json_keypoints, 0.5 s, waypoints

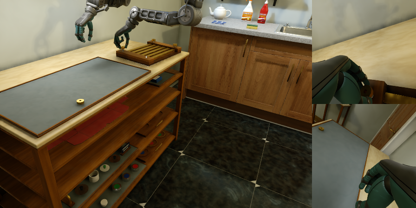R 385 -222 976, 0 0 -100, 100 -1 0, 26, tips 15 27 124, 24 67 125, 6 67 125, -10 40 66. L 137 -190 897, -7 2 -100, -66 75 6, 22, tips 15 -27 124, 24 -64 126, 6 -63 125, -10 -43 56. Base. Camera 1135 831 1295, -70 -51 -50, -61 79 5
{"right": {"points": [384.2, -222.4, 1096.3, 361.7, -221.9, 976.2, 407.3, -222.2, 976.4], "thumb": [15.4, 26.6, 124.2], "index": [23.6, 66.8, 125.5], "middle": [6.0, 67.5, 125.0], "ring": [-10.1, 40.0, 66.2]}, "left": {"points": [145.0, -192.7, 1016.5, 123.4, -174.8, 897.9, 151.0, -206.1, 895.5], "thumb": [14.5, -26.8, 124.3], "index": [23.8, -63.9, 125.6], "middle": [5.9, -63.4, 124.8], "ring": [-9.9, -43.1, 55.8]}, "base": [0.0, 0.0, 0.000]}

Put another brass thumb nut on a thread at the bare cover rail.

{"right": {"points": [383.7, -222.3, 1096.3, 360.9, -221.8, 976.3, 406.9, -222.1, 976.4], "index": [23.7, 67.0, 125.5], "middle": [6.0, 66.8, 125.5], "ring": [-10.1, 39.9, 65.6]}, "left": {"points": [144.8, -192.9, 1003.5, 128.0, -180.5, 884.6, 145.8, -200.6, 883.0], "thumb": [16.6, -38.1, 122.2], "index": [22.4, -56.8, 123.4], "middle": [6.1, -59.8, 123.4], "ring": [-9.8, -43.2, 55.8]}}
